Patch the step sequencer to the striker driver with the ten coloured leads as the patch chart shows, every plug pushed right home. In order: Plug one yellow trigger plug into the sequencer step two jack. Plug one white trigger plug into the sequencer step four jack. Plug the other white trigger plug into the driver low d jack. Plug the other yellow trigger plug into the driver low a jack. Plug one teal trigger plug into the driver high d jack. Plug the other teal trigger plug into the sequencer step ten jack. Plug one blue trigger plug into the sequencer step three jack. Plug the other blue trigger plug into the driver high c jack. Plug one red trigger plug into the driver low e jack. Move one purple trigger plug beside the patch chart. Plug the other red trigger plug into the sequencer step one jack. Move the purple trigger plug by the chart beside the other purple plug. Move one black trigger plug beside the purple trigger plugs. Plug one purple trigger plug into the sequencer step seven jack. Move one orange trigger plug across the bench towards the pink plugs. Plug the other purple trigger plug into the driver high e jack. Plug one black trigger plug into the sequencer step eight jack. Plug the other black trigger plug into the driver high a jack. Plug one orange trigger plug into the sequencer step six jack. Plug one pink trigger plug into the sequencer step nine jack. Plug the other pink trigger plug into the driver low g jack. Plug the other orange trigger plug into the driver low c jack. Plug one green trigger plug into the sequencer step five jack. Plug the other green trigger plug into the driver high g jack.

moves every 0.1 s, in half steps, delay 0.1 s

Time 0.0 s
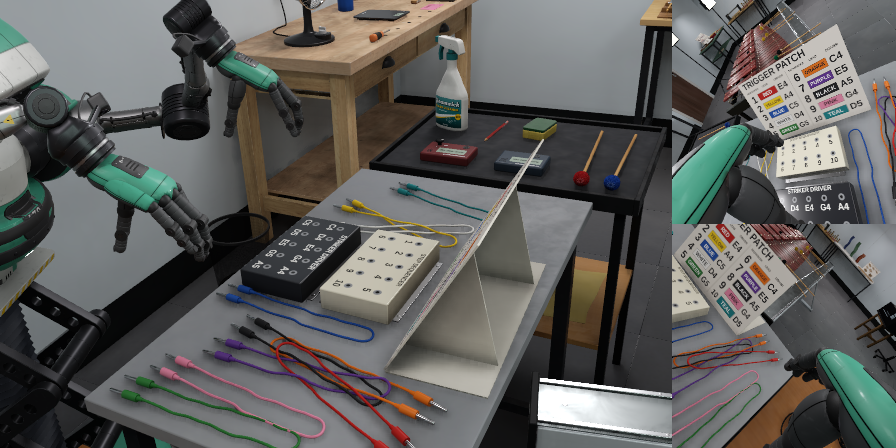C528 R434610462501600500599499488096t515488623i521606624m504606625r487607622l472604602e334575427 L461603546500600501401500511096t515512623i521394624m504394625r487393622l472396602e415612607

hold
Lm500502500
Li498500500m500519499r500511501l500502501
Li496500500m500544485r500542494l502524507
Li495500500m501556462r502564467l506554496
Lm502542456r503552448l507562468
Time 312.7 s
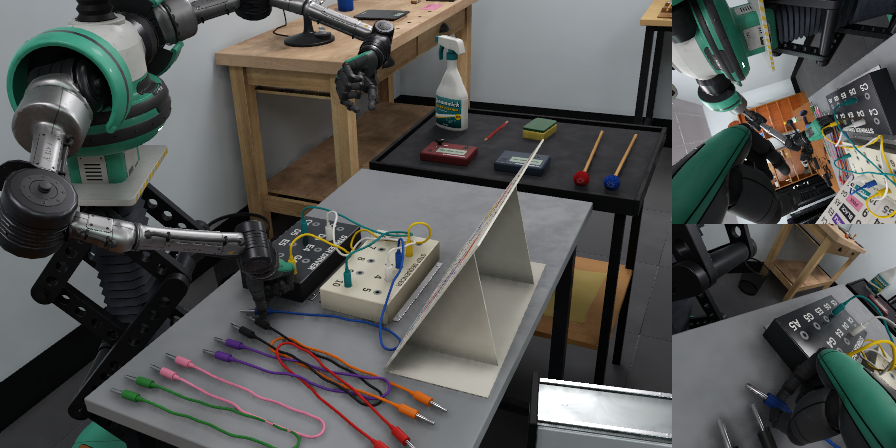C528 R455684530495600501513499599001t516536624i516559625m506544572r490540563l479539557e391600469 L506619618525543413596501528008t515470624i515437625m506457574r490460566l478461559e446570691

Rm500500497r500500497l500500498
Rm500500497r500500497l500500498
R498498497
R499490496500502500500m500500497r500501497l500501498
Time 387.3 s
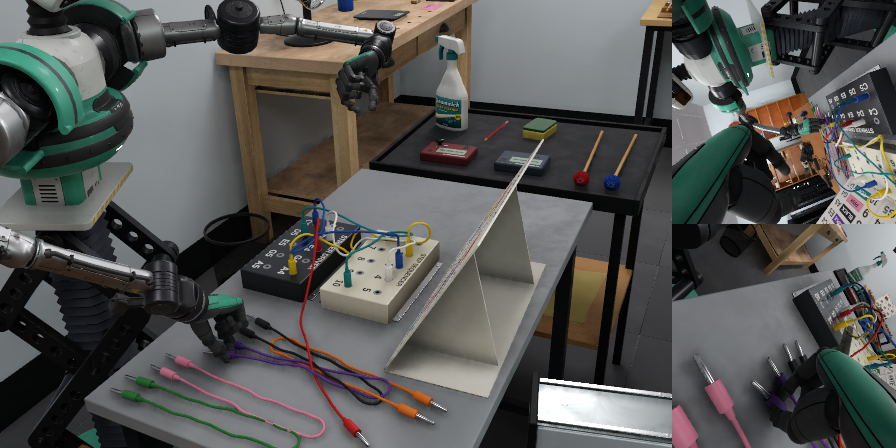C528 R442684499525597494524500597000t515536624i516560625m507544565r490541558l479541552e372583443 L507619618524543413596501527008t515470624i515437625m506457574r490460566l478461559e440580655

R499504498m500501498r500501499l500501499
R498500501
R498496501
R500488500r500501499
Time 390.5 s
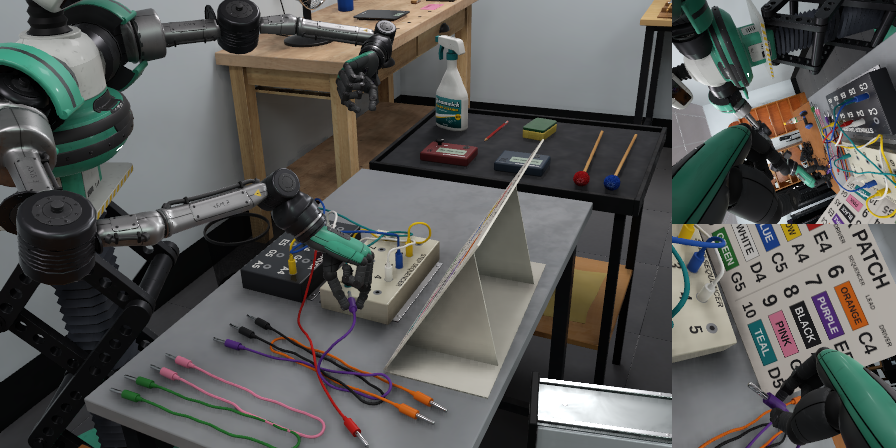C528 R497664498500597474600500502001t515536624i517559626m506545563r490543556l478542551e405605457 L507619618524543413596501527008t515470624i515437625m506457574r490460566l478461559e440580656

R521562520499516498500
R526556509497514499500
R527552504500514500500
R526546502500512500500
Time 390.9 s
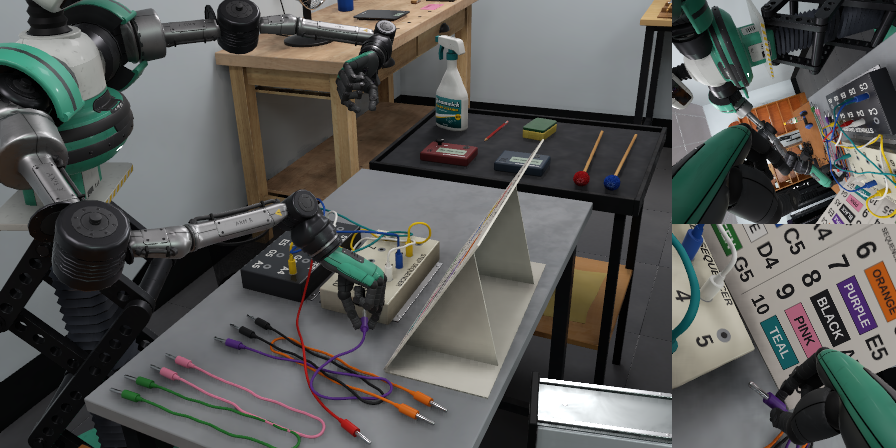C528 R501675501497596474600500491001t515536624i517559626m506545563r490543556l478542551e410611463 L507619618524543413596501527008t515470624i515437625m506457574r490460566l478461559e440580656

R517536500499508498500
R510526500t503514495
R503518501t503512496i501487495
R499512498t503507498i500492497
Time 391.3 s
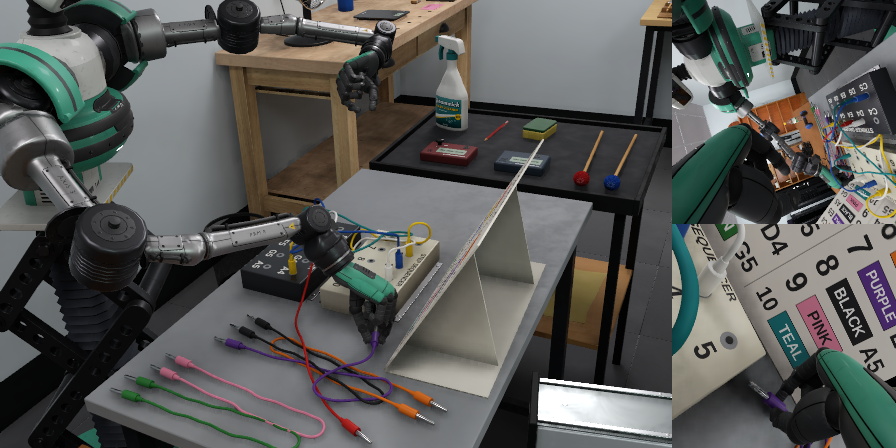C528 R505682501496596474599500486001t515536624i517559626m506545563r490543556l478542551e413615469 L507619618524543413596501527008t515470624i515437625m506457574r490460566l478461559e440580656

Rt502506499i500493498m500500501r500500501
Rl501500501
Rm500500502r500499501
Rt500507498r500499501
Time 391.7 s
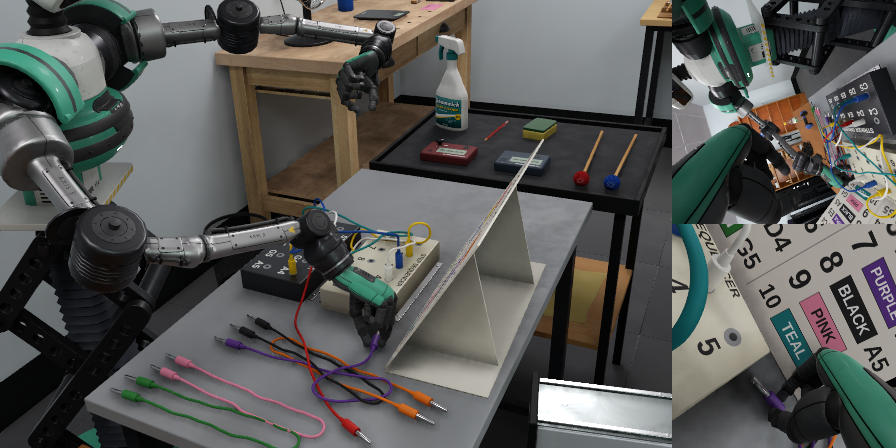C528 R504683501497596474599500487002t517535625i516559626m506544564r490543557l478542552e413615469 L507619618524543413596501527008t515470624i515437625m506457574r490460566l478461559e440580656

R500500500t500505498i500495498
Rt500502499i500498499m500500499r500501500
Rt500499500i500501500
Rt500499500i500501500
Rt500498500i500502500
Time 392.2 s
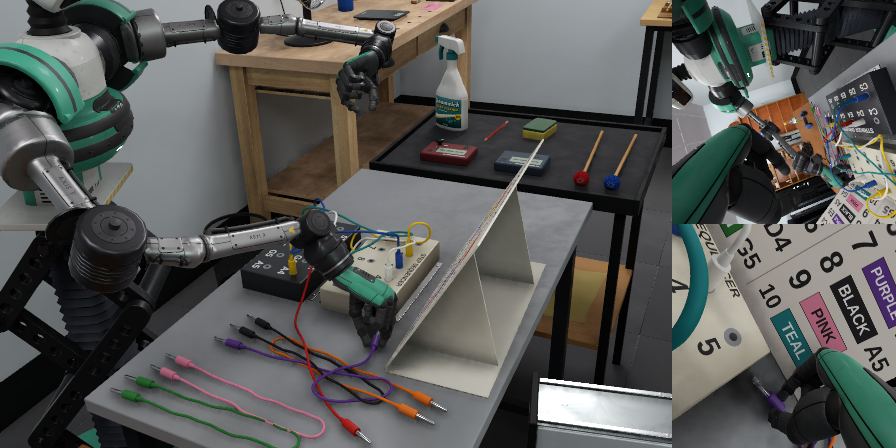C528 R504683501497596474599500487003t516535625i515560626m506545564r490543557l478542552e413615469 L507619618524543413596501527008t515470624i515437625m506457574r490460566l478461559e440580656

Rt501497500i500502500
Rt500495500i499504500
Rt500496500
Rt500498500
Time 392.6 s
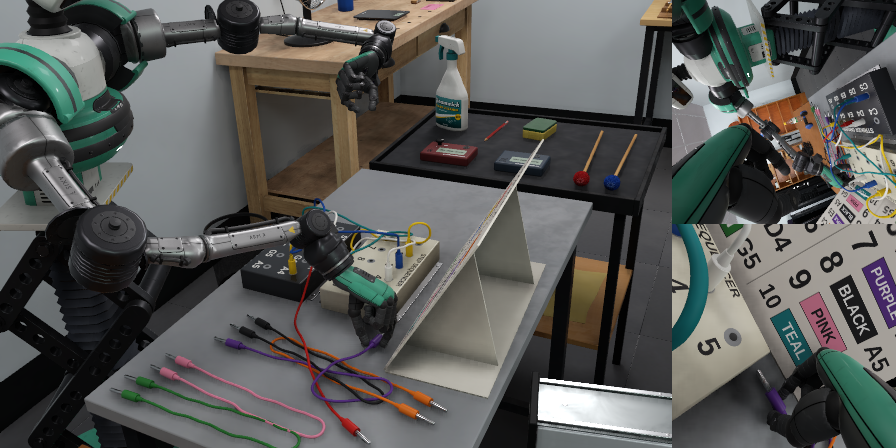C528 R504683501497596474599500487007t517531625i515563626m506544563r490543557l478542552e413615469 L507619618524543413596501527008t515470624i515437625m506457574r490460566l478461559e440580656

Rt499500500i500500499m500499504r500498503l500499502
R500496500t499501500i500499500r500499504l501497503
R499480498m500498505r500498506l501498504e502486492
R498460494503498501500i500499500m500500506r500499505l501498503
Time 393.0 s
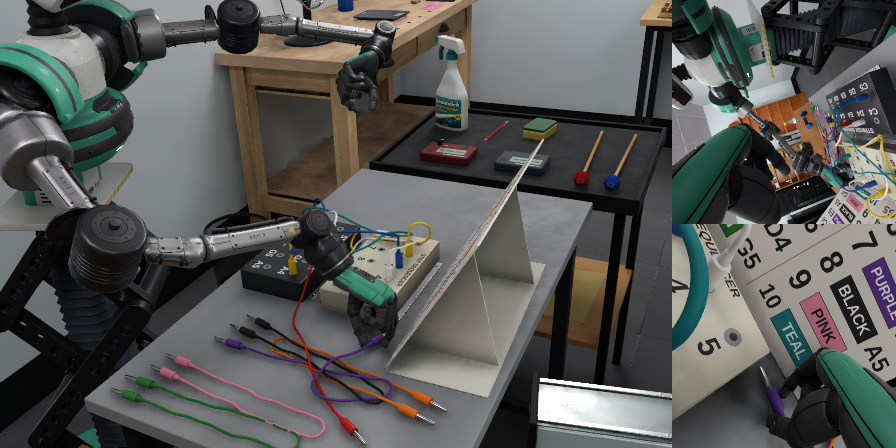C528 R504683501497596474599500487010t516529625i515565625m506543566r490542560l479540554e413615469 L507619618524543413596501527008t515470624i515437625m506457574r490460566l478461559e440580656

R494434477507488500500r500498503l500500502
R489418459510476500500r500500502l500500502
R484428434514466500500i500499500m500500502r500500502l500500502
R478450415518460502500m500500502
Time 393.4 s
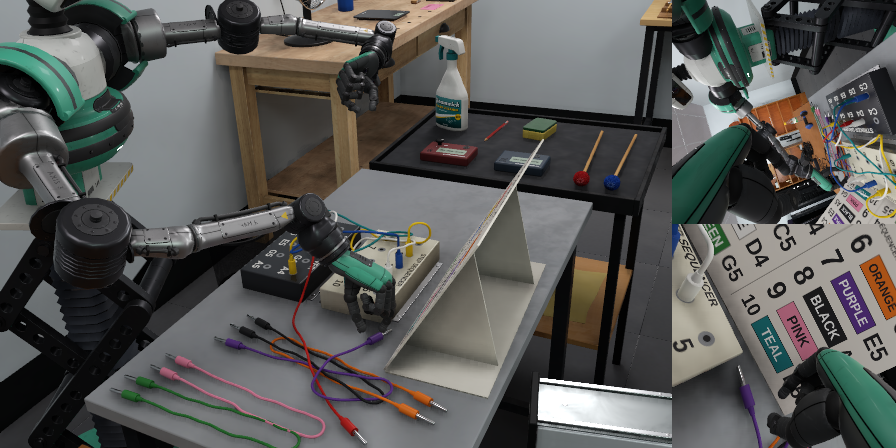C528 R503671497499597477600500495009t516530625i515564625m506543572r490540564l479539557e409608462 L507620618524543413596501527008t515470624i515437625m506457574r490460566l478461559e440580655

R474474399519456504500l500500502
R473490390521454505500m500501502
R474498387521456505500
R478498389521458505500
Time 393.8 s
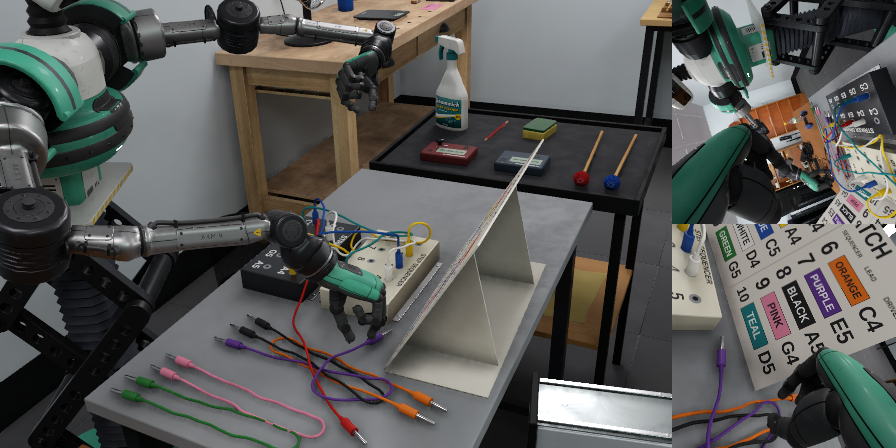C528 R498665475501600491596501529009t516530625i515563626m506543574r490540566l479539560e394597449 L507619618524543413596501527008t515470624i515437625m506457574r490460566l478461559e440580655

R479508395519458506500
R481522401517456508500
R484532424515462507500
R489530449511472505500
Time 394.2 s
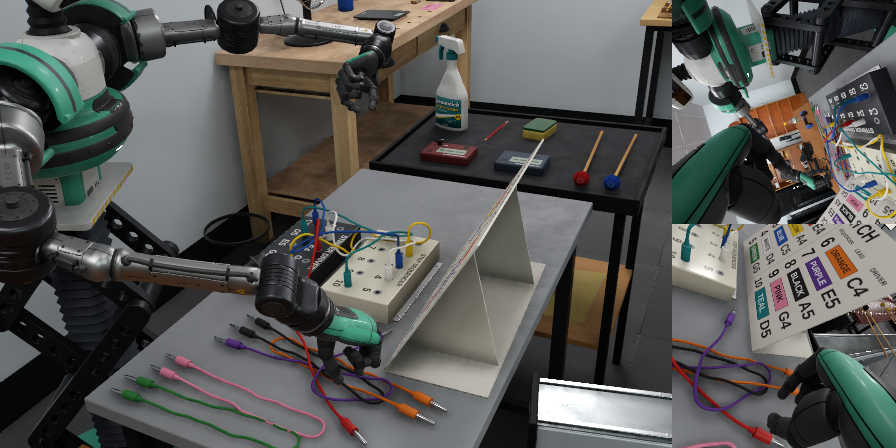C528 R493667457498600502585501553009t516530625i515563626m506544575r490540566l479539560e395599450 L507619618524543413596501527008t515470624i515437625m506457574r490460566l478461559e440580655

R495520475507484503500
hold
R499500498
hold
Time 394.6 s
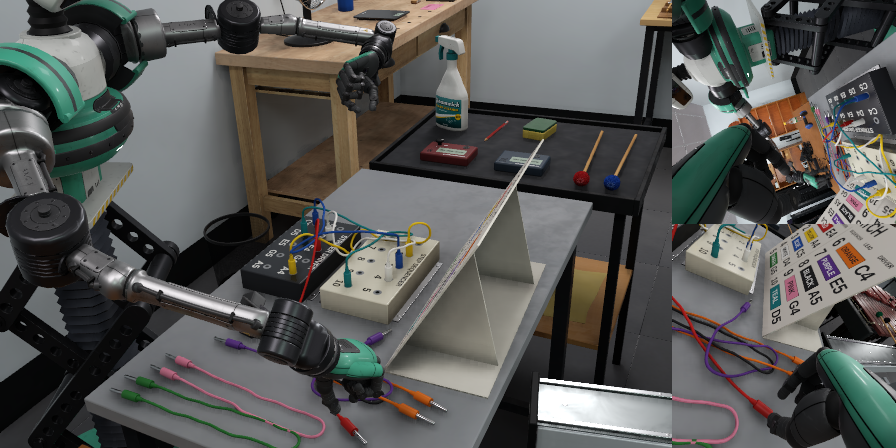C528 R492671450495600508577499564009t516530625i515563626m506544575r490540566l479539560e402603454 L507620618524543413596501527008t515470624i515437625m506457574r490460566l478461559e440580655

hold
hold
R501514504498506501500
R504530509498512501500
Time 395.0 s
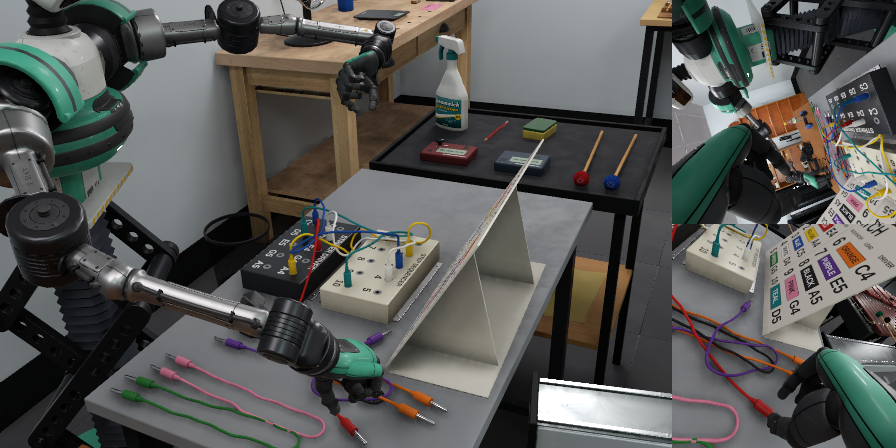C528 R492671450495600507577499564009t516530625i515563626m506544575r490540566l479539560e402603454 L507619618524543413596501527008t515470624i515437625m506457574r490460566l478461559e440580655

R503540512498514501500
R503540508500510500500
R501538504500506500500e506510508
R501532502e508508509
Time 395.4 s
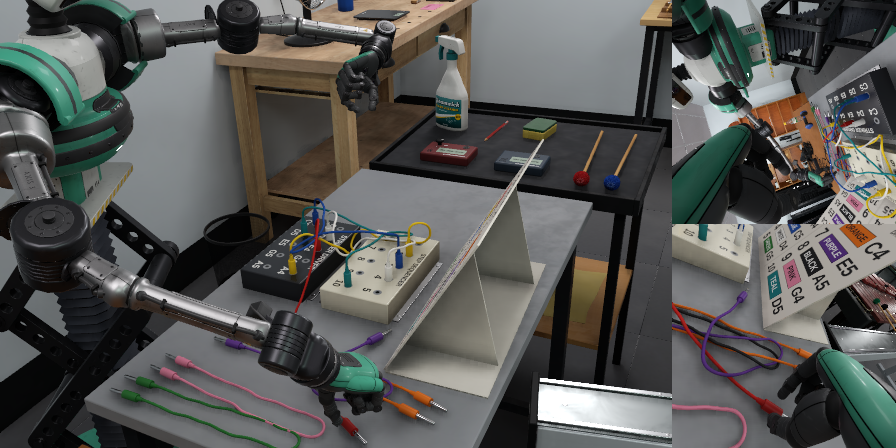C528 R492680452494600507582500557009t516530625i515563626m506544575r490540566l479539560e401605455 L507619618524543413596501527008t515470624i515437625m506457574r490460566l478461559e440580655

R502522499e508506509
R500516500
hold
R498504501
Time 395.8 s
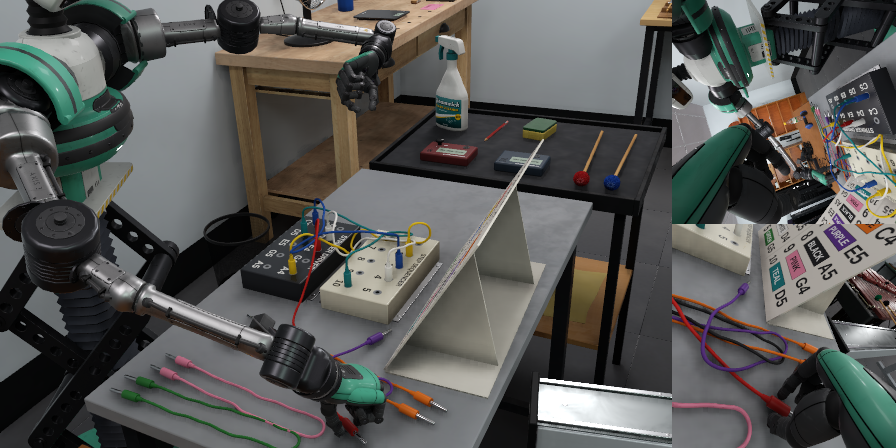C528 R493684452495600507582500557008t516530625i515563625m506544575r490540566l479539560e403607457 L507619618524543413596501527008t515470624i515437625m506457574r490460566l478461559e440580655

Ri500501500
Rt499500500
Rt499504500i500498500
Rt500506500i501496500
hold
R499504498t500506500i500495500
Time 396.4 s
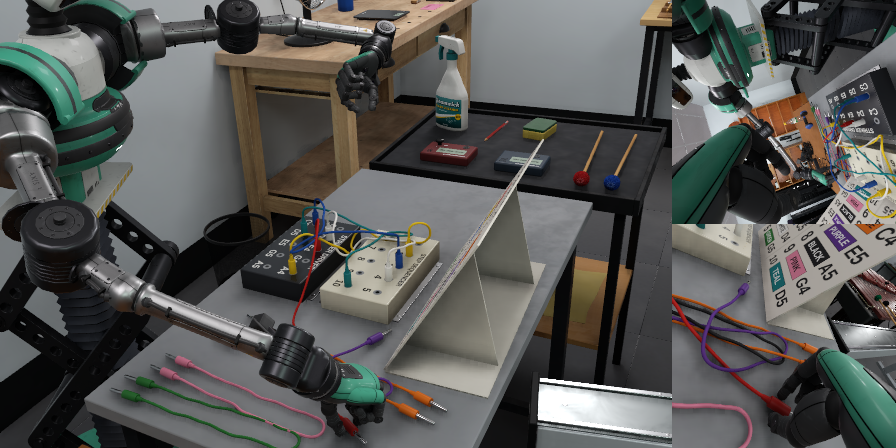C528 R493684452495600507583500556006t515532625i515562625m506544575r490540566l479539560e403607457 L507619618524543413596501527008t515470624i515437625m506457574r490460566l478461559e440580655

Rt500503499i500499500
Rt501508498i501494498m500500498r500500499l500500499
Rt501513495i502489495m500500497r500500497l501500497
Rt501515495i502486495
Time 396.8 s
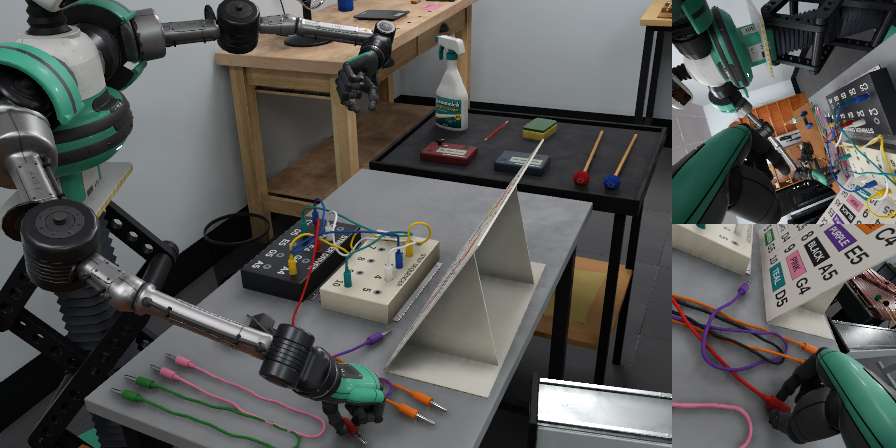C528 R493684452495600507582500557002t515535625i516560625m506544574r490540566l479539559e403607457 L507619618524543413596501527008t515470624i515437625m506457574r490460566l478461559e440580655

Rm500500497r500500497l501501497
Rt501515495m500500497r500500497l501500497
Rm500500497
Rm500500497r500500497l500500498
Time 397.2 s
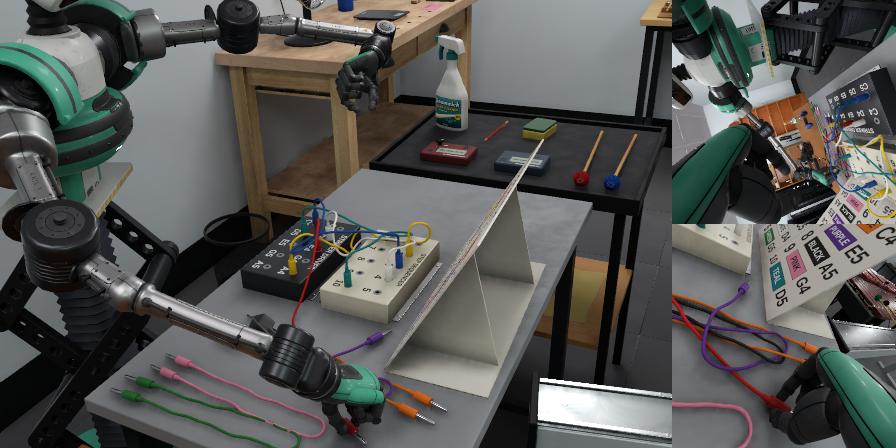C528 R493684452495600507582500557001t515535624i516559625m507544570r490540562l479539556e403607457 L507619618524543413596501527008t515470624i515437625m506457574r490460566l478461559e440580655

hold
Rm500500497r500500497l500501498
hold
Rm500500497r499501498l500501498
hold
Rm500500497r500501499l500501499
hold
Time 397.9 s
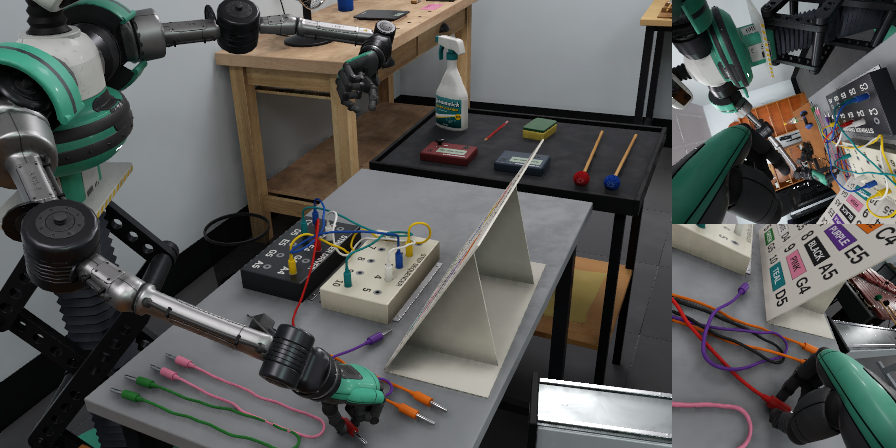C528 R493684452495600507582500557001t515535624i516559625m507544564r490541557l479541552e403607457 L507619618524543413596501527008t515470624i515437625m506457574r490460566l478461559e440580655

Rm500501498r500501499l500501499
R500498500
R500490500
R498478501500502500500r500501499
R495468503499506498500
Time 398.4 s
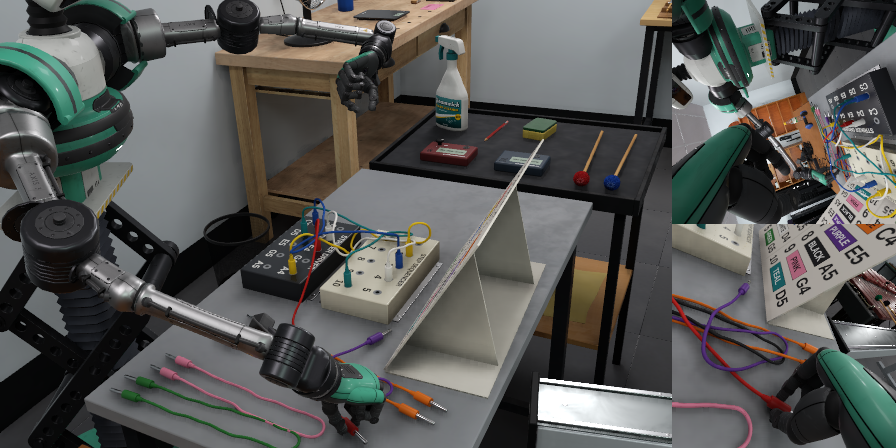C528 R493683452494600507582501557002t515535624i516559625m507545562r490542556l478542551e403607457 L507619618524543413596501527008t515470624i515437625m506457574r490460566l478461559e440580655

R488462508499518498500
R482460510500528500500
R474470511501534502500
R467484508500536500500
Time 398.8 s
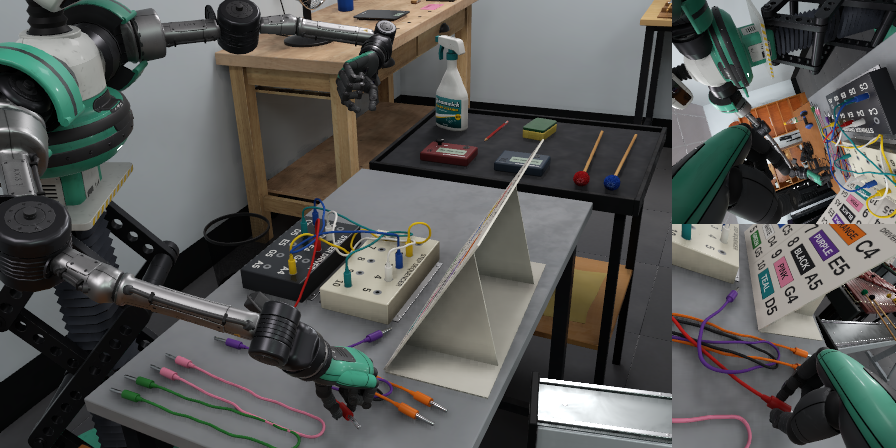C528 R490675453496600507590500544002t515535624i516559625m507545562r490543556l478542551e392599449 L507619618524543413596501527008t515470624i515437625m506457574r490460566l478461559e440580655

R463494506500538500500
R461498507500538500500
R461498507503538501500
R461498507503538501500
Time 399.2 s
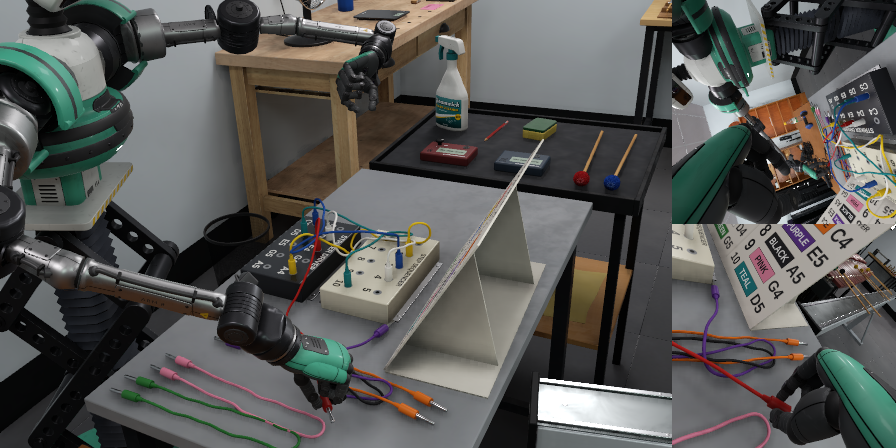C528 R484674455498600507598500522002t515535624i516559625m507545562r490543556l478542551e384593445 L507619618524543413596501527008t515470624i515437625m506457574r490460566l478461559e440580655

R463498506500538500500
R462500509500538500500
R468502517501538502500
R475502524501538502500
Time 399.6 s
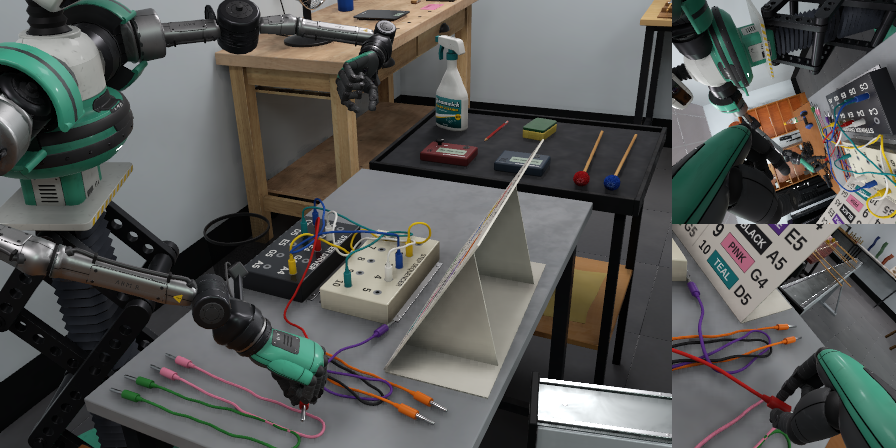C528 R476674456500600508600500495002t515535624i516559625m507545562r490543556l478542551e377587443 L507619618524543413596501527008t515470624i515437625m506457574r490460566l478461559e440580655

R481504532500540500500
R484504533499540498500
R486504536500538500500
R485506535498538501500
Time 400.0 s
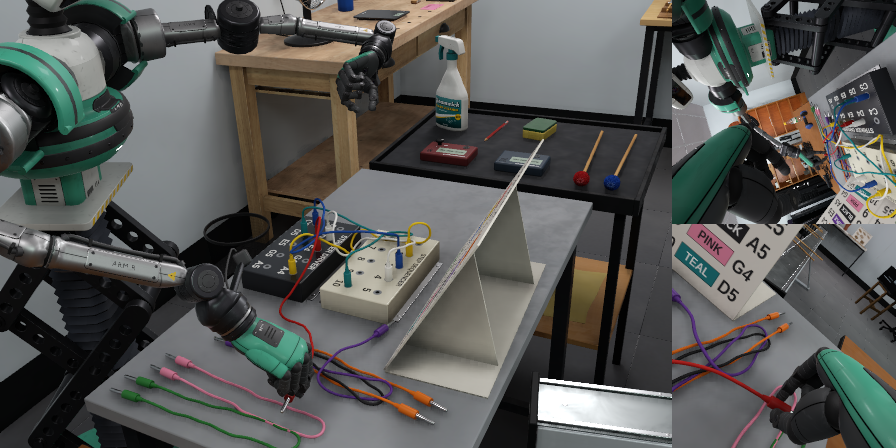C528 R472675462503600508595500468002t515535624i516559625m507545562r490543556l478542551e375585443 L507619618524543413596501527008t515470624i515437625m506457574r490460566l478461559e440580655

R483506536498538501500
R484506537500538500500
R484504537500538500500
R482506537500538500500
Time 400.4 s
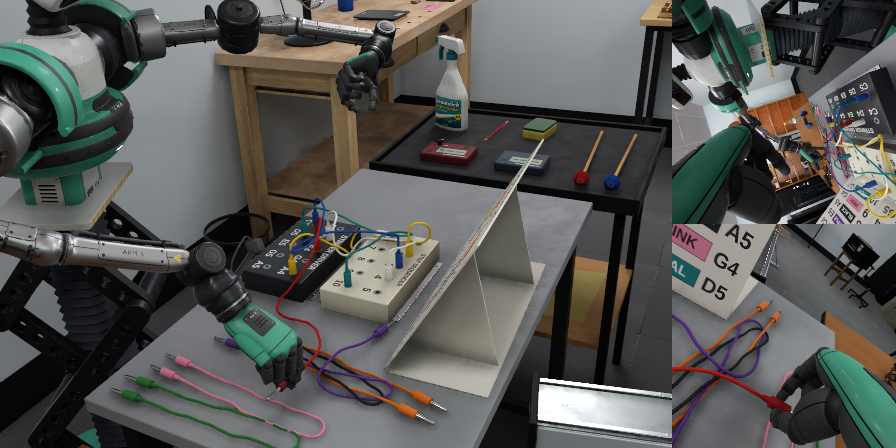C528 R468676471505600507581500441002t515535624i516559625m507545562r490543556l478542551e379591444 L507619618524543413596501527008t515470624i515437625m506457574r490460566l478461559e440580655

R482506537500538500500
R483506536498538501500
R483506536498538501500e533536516
R482510537498538501500e533536516
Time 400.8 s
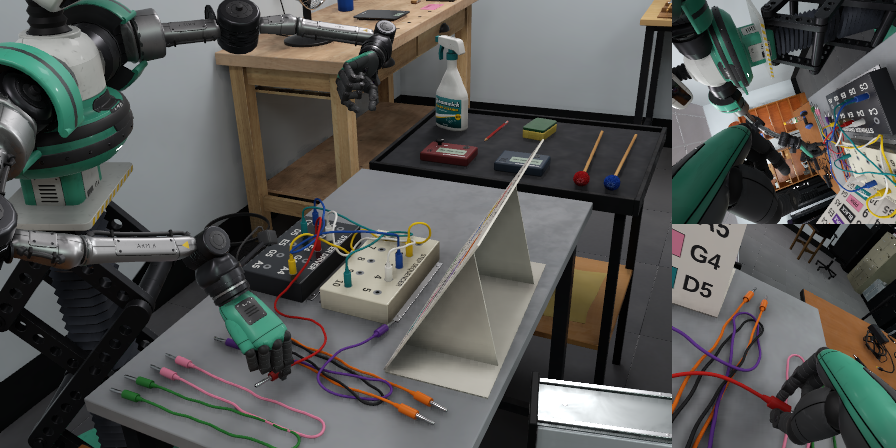C528 R465677477507600506564500423002t515535624i516559625m507545562r490543556l478542551e382596446 L507619618524543413596501527008t515470624i515437625m506457574r490460566l478461559e440580655

R478516535500534500500
R474522532500530500500
R479524522498522501500
R488522511499512503500
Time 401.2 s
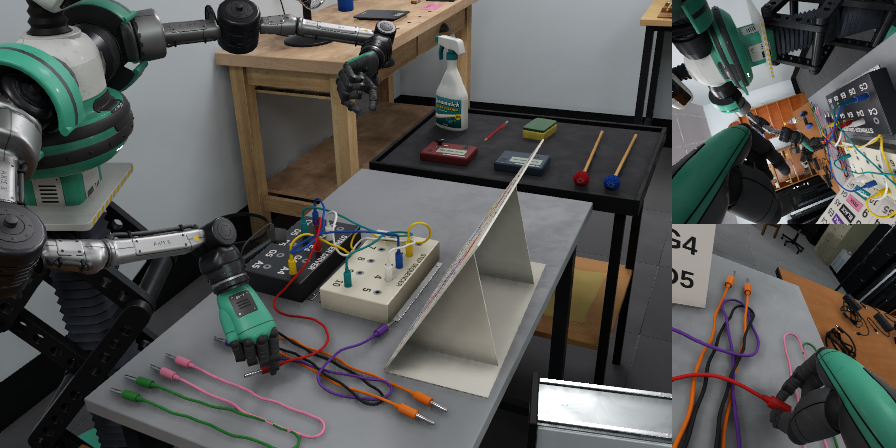C528 R461680484509600504543500410002t515535624i516559625m507545562r490543556l478542551e388603449 L507619618524543413596501527008t515470624i515437625m506457574r490460566l478461559e440580656

R497516502
R498510501
R500506500
hold
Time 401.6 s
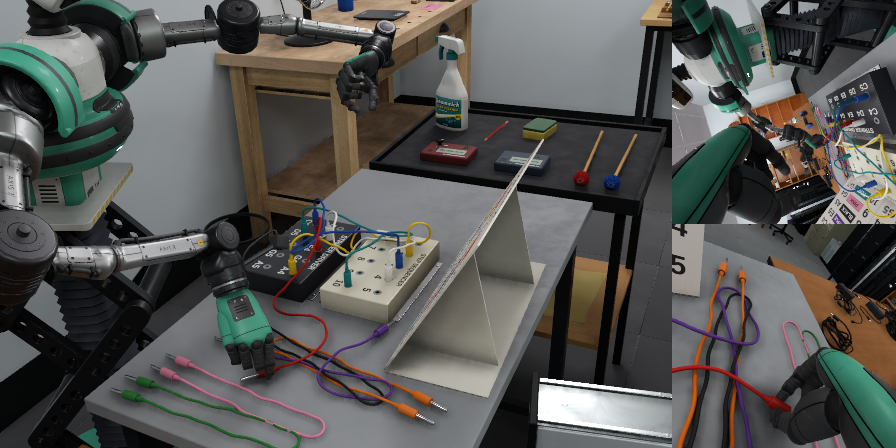C528 R459684486508600503538500408002t515535624i516559625m507545562r490543556l478542551e389606451 L507619618524543413596501527008t515470624i515437625m506457574r490460566l478461559e440580656

hold
R500502500500500500500
hold
hold
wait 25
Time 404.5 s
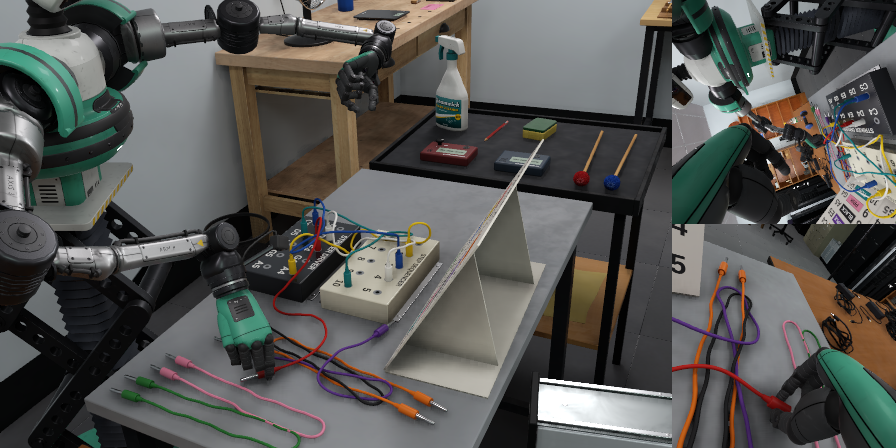C528 R459684486508600503538500407002t515536624i516559625m507545562r490543556l478542551e389606451 L507619618524543413596501527008t515470624i515437625m506457574r490460566l478461559e440580656

Rt502509497i502491497
Rt500502499i500498499
Rt500499500i500501500
Rt500499500i500502500
Rt500498500i500502500
Rt500497500i499502500
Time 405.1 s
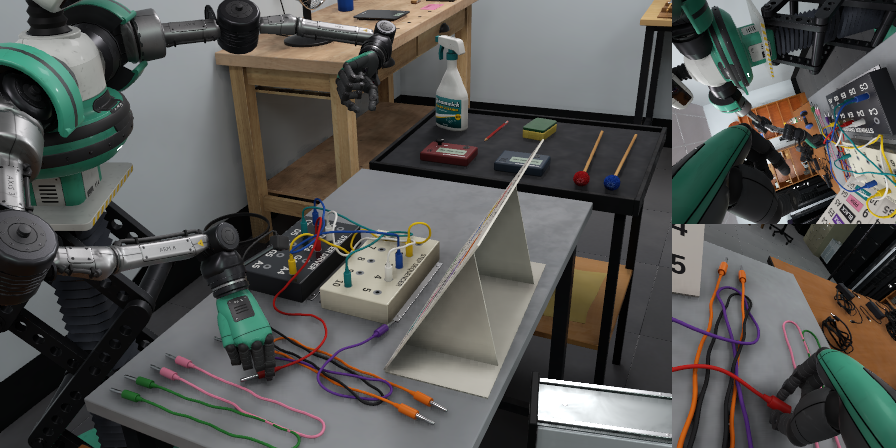C528 R459684486508600503538500407004t515534624i516561625m507545562r490543556l478542551e389606451 L507619618524543413596501527008t515470624i515437625m506457574r490460566l478461559e440580656

Rt500497500i499503500
Rt500497500
R499496498t500497500
R500480500500498500500
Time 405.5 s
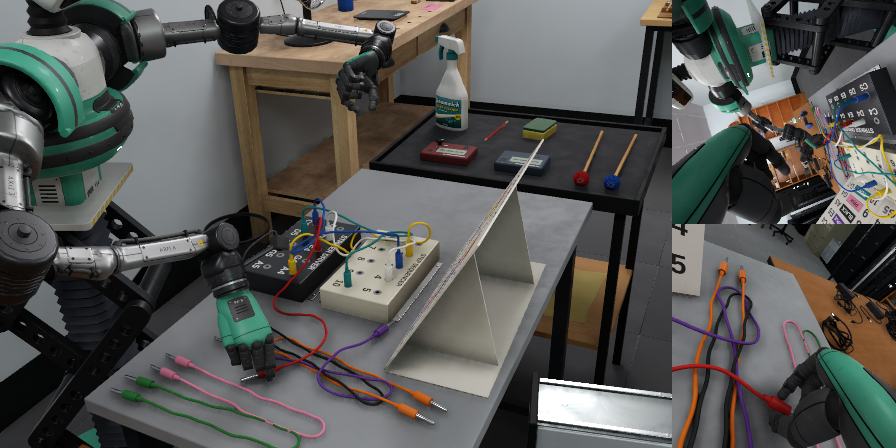C528 R459684486508600503538500408007t515532624i515562625m507545562r490543556l478542551e389606451 L507619618524543413596501527008t515470624i515437625m506457574r490460566l478461559e440580656

R500462500500492500500m500500502r500499501l500499501
R502448499500478500500i500499500r500497503
R502444499500464500500m500498507r500498506l500499504
R504450499500450500500i500499500m499498508l500499504
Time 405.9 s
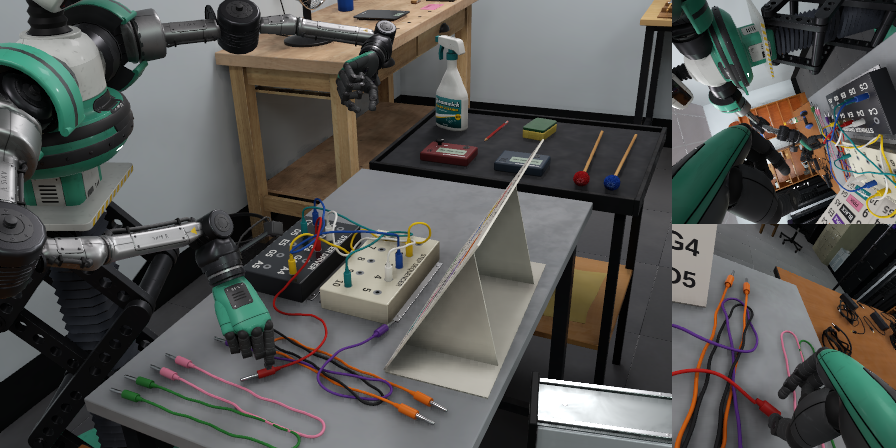C528 R459676486508600504548500412010t514530624i515564625m507545564r490540558l478541552e387602449 L507619618524543413596501527008t515470624i515437625m506457574r490460566l478461559e440580656

R504456499500442500500t501500500l501499506
R506460498500438500500m500501504r500500502
R506466498501438502500m500500502r500500502l501499504
R506476498501438502500m500500502r500500502l500500502
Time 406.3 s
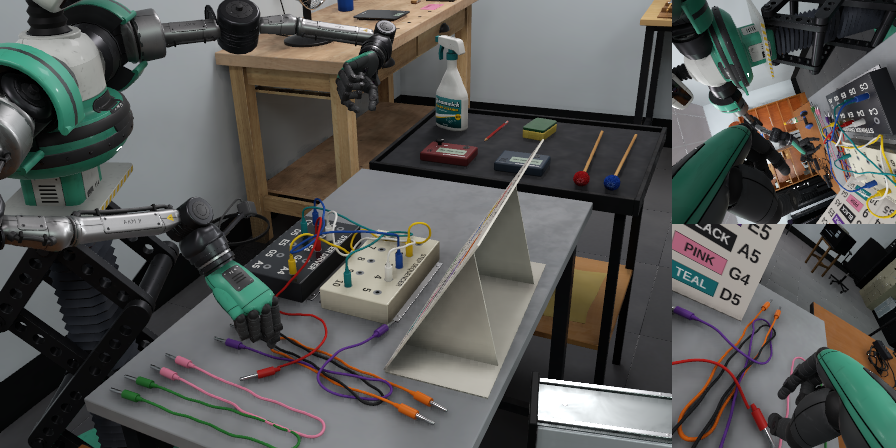C528 R460667485505600505579499439009t515530624i515563625m506544572r490540563l479539558e379591444 L507619618524543413596501527008t515470624i515437625m506457574r490460566l478461559e440580656

R506488498502438499500m500500502r500500502
R506496498502438499500r500500502
R506498498500438500500
R506500498501438502500
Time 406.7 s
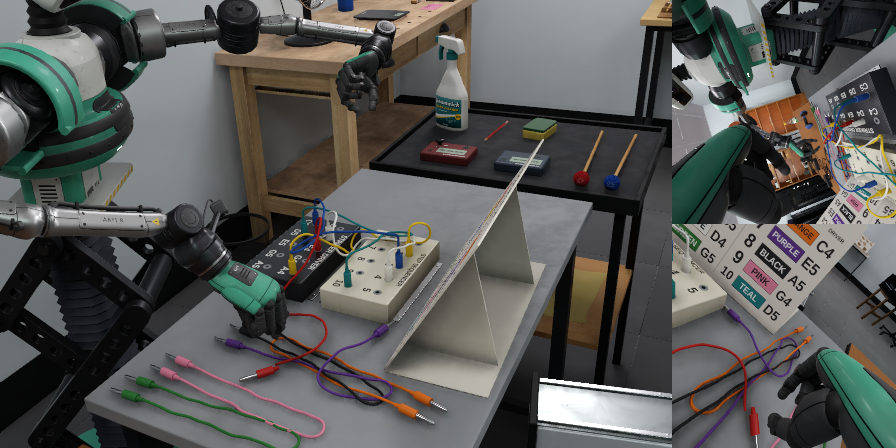C528 R462664485501600506599500484009t515530624i515563625m507543574r490540565l479539559e372580443 L507619618524543413596501527008t515470624i515437625m506457574r490460566l478461559e440580656

R506500498503438501500
R508500497502440499500
R508500497500440500500
R509500499500438500500
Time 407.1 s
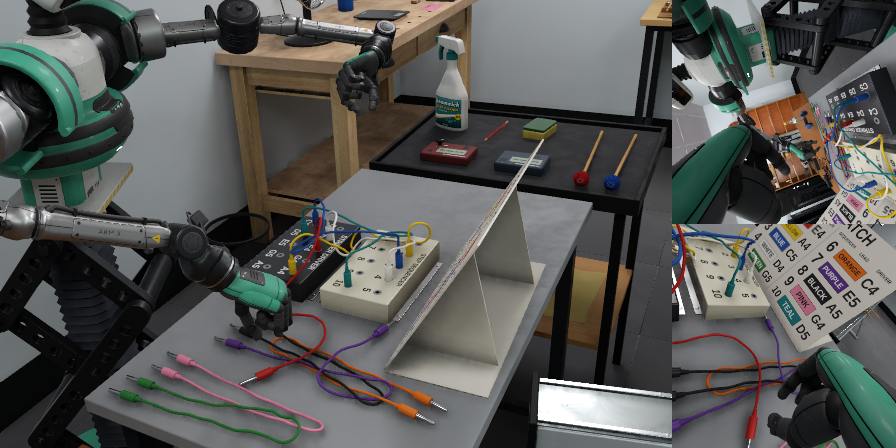C528 R463665485498600506596501527009t515530624i515563625m507544574r490540566l479539559e372580443 L507619618524543413596501527008t515470624i515437625m506457574r490460566l478461559e440580656

R509498499500436500500
R507498500502436499500
R506498501502436499500
R507498503502438499500
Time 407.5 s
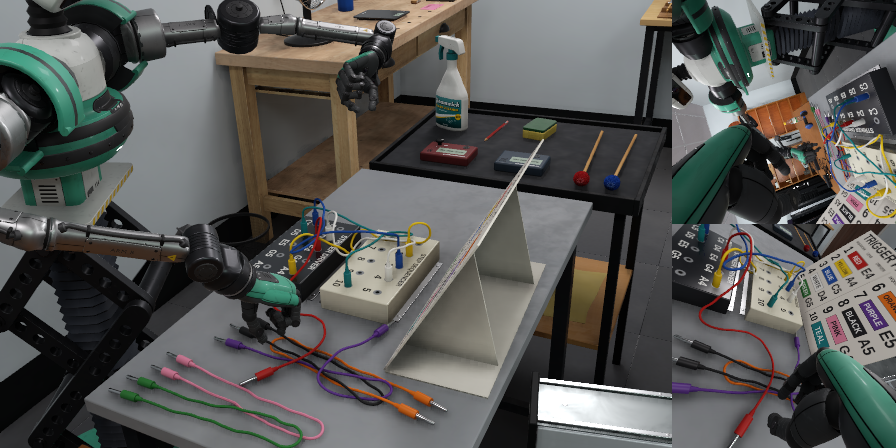C528 R464665484496600505578501562009t515530624i515563625m507544574r490540566l479539559e374583443 L507619618524543413596501527008t515470624i515437625m506457574r490460566l478461559e440580656

R508498502502438499500
R507500500500438500500e544532511
R506500498500438500500
R507502500499438498500
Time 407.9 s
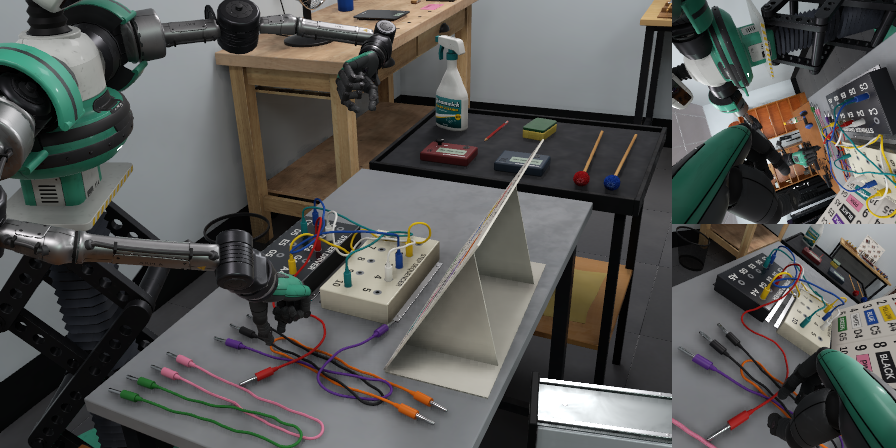C528 R466664484494600503544500590009t515530624i515563625m507544574r490540566l479539559e381590444 L507619618524543413596501527008t515470624i515437625m506457574r490460566l478461559e440580656

R504510499500438500500
R504518499500438500500
R504526499500438500500
R504530499499438498500
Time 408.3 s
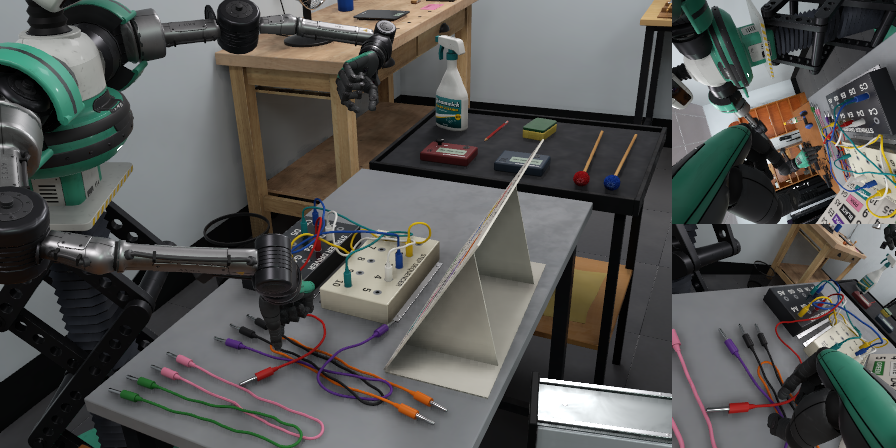C528 R467667484495600500501500600009t515530624i515563625m507544574r490540566l479539559e392597448 L507619618524543413596501527008t515470624i515437625m506457574r490460566l478461559e440580655

R504530499500444500500
R503522501500456500500
R503514501498470501500
hold
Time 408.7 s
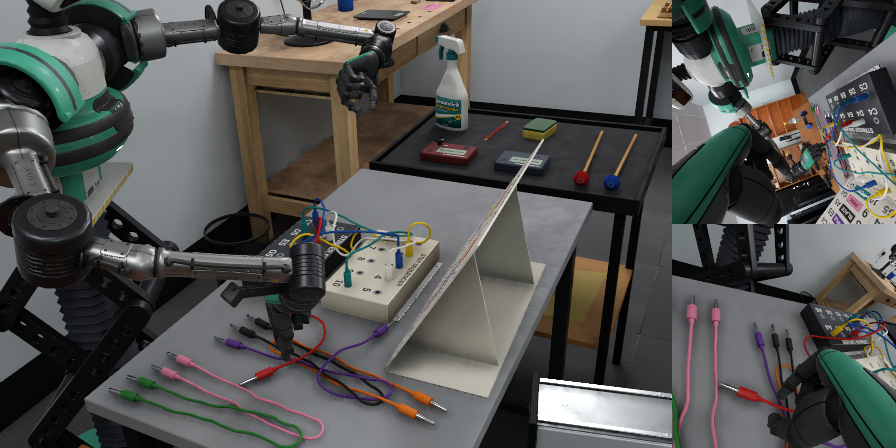C528 R468673484495600499465500594009t515530624i515563625m507544574r490540566l479539559e402603455 L507620618524543413596501527008t515470624i515437625m506457574r490460566l478461559e440580655

R500502500
hold
hold
R486510500502492499500
R470520501502482499500
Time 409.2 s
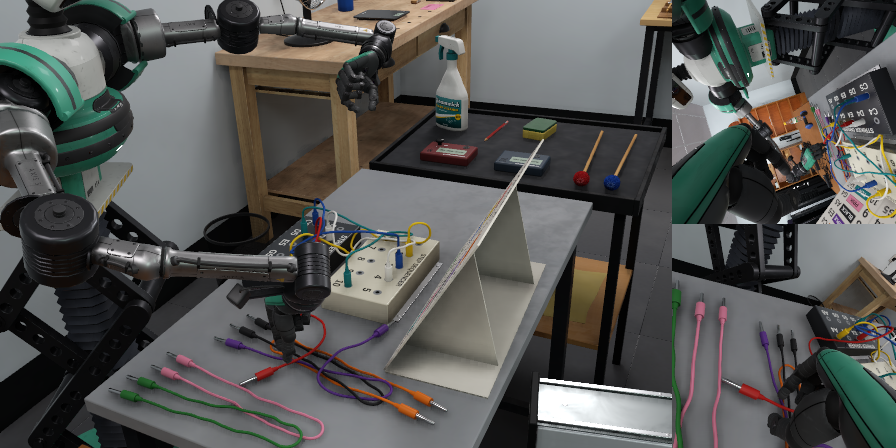C528 R468673484495600498462500592009t515530624i515563625m507544574r490540566l479539559e404604456 L507619618524543413596501527008t515470624i515437625m506457574r490460566l478461559e440580655

R458530499500476500500
R458532499500476500500
R472534502500484500500
R488532501
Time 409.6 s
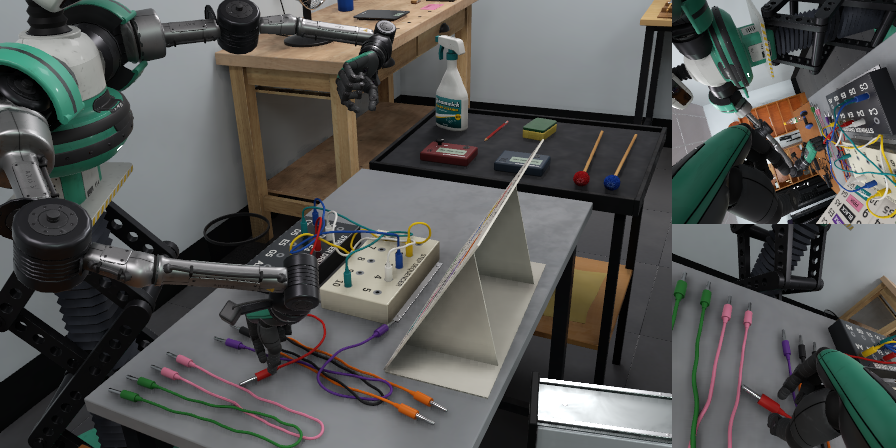C528 R460679484496600497448500585009t515530624i515563625m507544574r490540566l479539559e401605455 L507619618524543413596501527008t515470624i515437625m506457574r490460566l478461559e440580655

R498526501
R500516500
R500508500
R499504498500500500500
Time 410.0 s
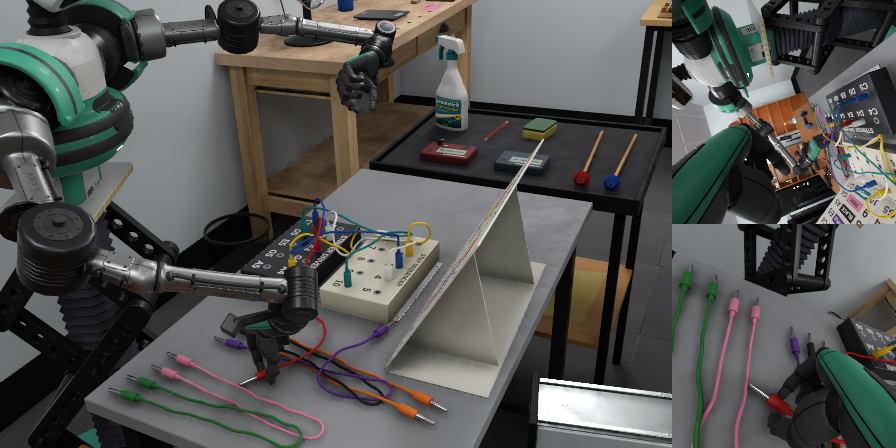C528 R459684484496600497447500584008t515530624i515563625m507544574r490540566l479539559e401607456 L507619618524543413596501527008t515470624i515437625m506457574r490460566l478461559e440580655

Rt500505499i501495499m500500499r500500499l500500499
Rt500509498i501492498m500500497r500500497l501500497
Rt501510497i502490497
Rt501512497i502489497m500500497r500500497
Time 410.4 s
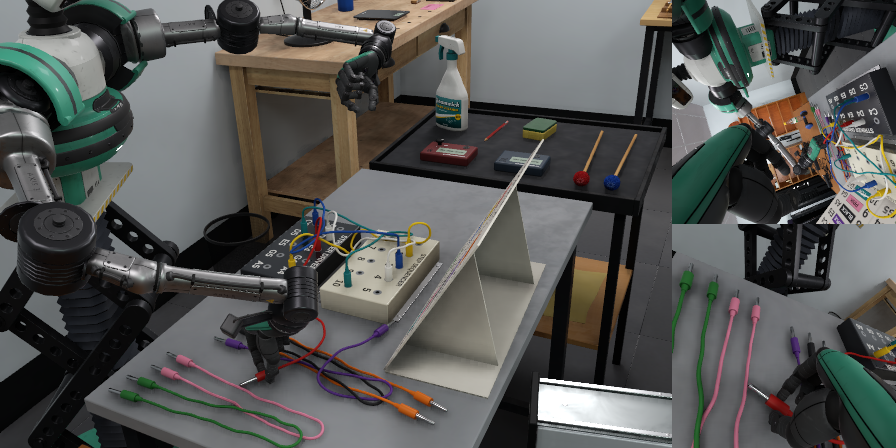C528 R459684484496600497446500584003t515533623i516559624m507544572r490540563l479539557e401607456 L507619618524543413596501527008t515470624i515437625m506457574r490460566l478461559e440580655

Rt501511497m500500497r500500497l500500498
R498502501m500500497l500500498
Rt501512497i501490497m500500497r500500497l500500498
Ri501490496m500500497r500500497l500501498
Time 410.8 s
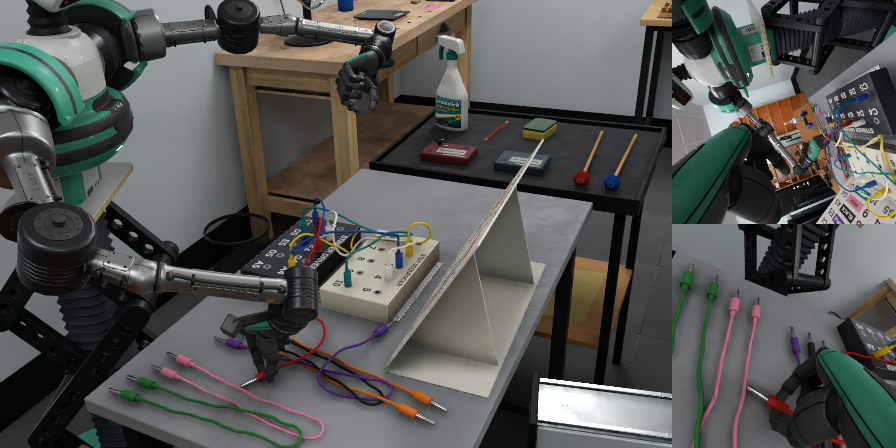C528 R459684484496600497446500584002t515534623i517558624m507544569r491540561l479539555e401607456 L507619618524543413596501527008t515470624i515437625m506457574r490460566l478461559e440580655

Rm500500497l500501498
R500496500
R500488500500502500500m500500497r499501498l500501498
R500484500500514500500
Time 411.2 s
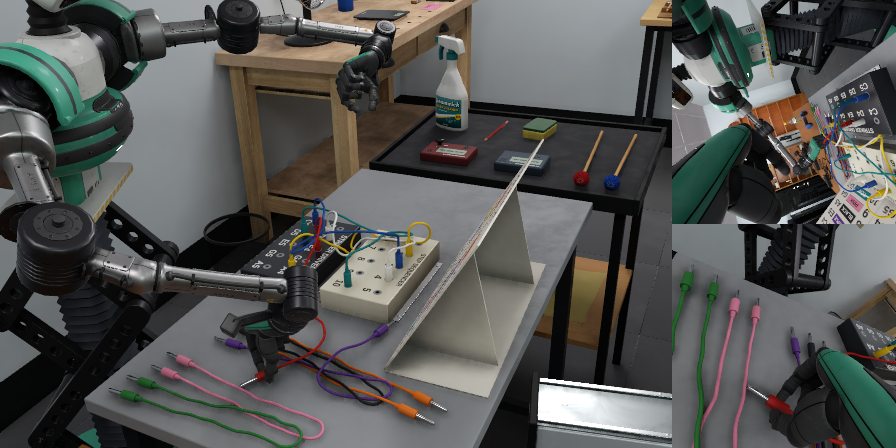C528 R459684484496600497446500584002t515534624i516558624m507544565r491540558l479540553e401607456 L507619618524543413596501527008t515470624i515437625m506457574r490460566l478461559e440580655

R500486500500526500500
R500490500500534500500i502489496m500501499r500502499l500501499
R499492498500538500500
R500494500502540499500
